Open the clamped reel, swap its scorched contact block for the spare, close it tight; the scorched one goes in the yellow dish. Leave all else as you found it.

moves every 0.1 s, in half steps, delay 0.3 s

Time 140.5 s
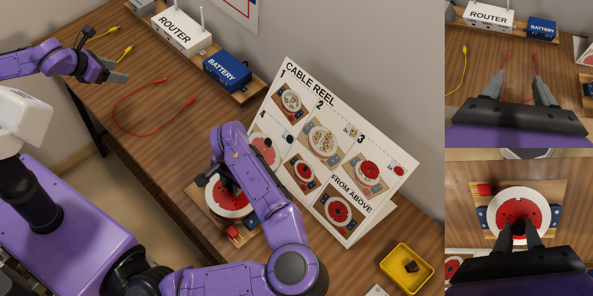C557 R495756385500600500431500572029e522690306 L420727465555572542561500421059e308708435

R498500499500648500500
R500500500500648500500
R500500500500648500500
R500500500500650500500
R500500500500650500500
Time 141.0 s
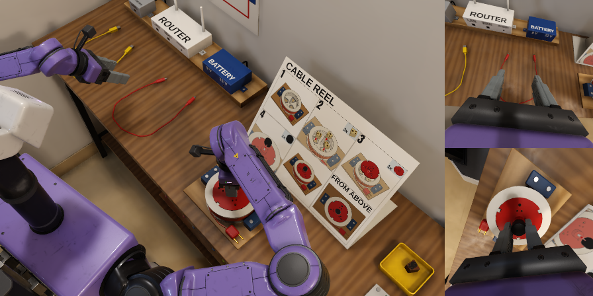C557 R495756385500600500525500597029e523692306 L420727465555572542561500421059e308708435

R500500500500650500500
R500500500500648500500
R500500500500648500500e506516500
R500500500500648500500
R500500500500648500500
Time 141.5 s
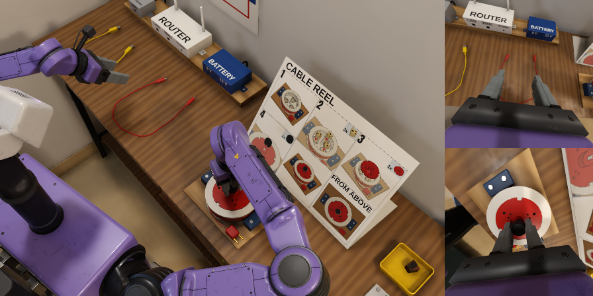C557 R495756385500600500596500527029e524694306 L420727465555572542561500421059e308708435

R500500500500648500500
R500500500500648500500
R500500500498648499500
R500500500498648499500
R501500498498650499500
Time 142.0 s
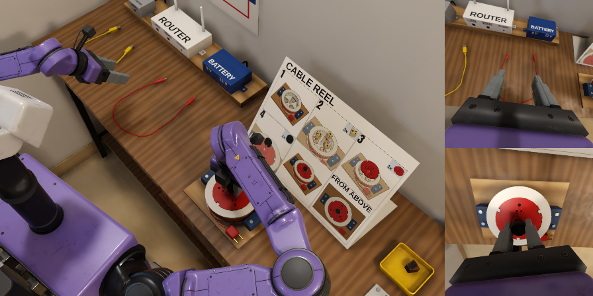C557 R495756385500600500572500431029e524697306 L420727465555572542561500421059e308708435

R501500498498650499500
R501500498498648499500e504516501
R501500498500636500500
R501498498500618500500
R501498498500582500500
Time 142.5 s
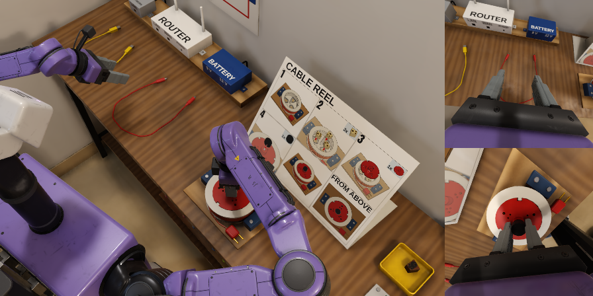C557 R495756385500600500476500403029e525699306 L420727465555572542561500421059e308708435

hold
hold
hold
hold
hold
